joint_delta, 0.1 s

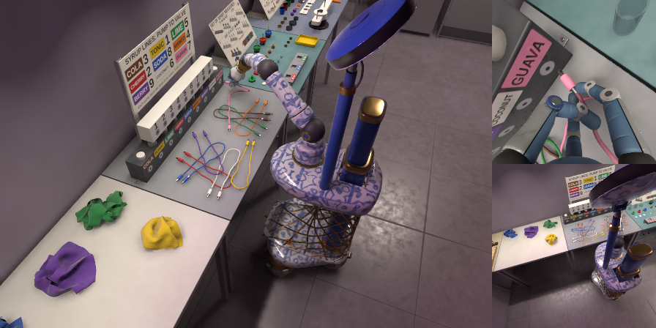R joints 19 52 -33 74 62 38 99, 647 -385 912, 54 -17 -82, -84 -12 -53, 17, tips 0 28 101, 10 5 146, -10 5 146. Torso joints 497. Base. Camera -143 1226 2169, 27 -62 -74, -92 -39 -1

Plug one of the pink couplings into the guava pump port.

R499502501497500497500485t500500500i492500497m509498495 B500500500
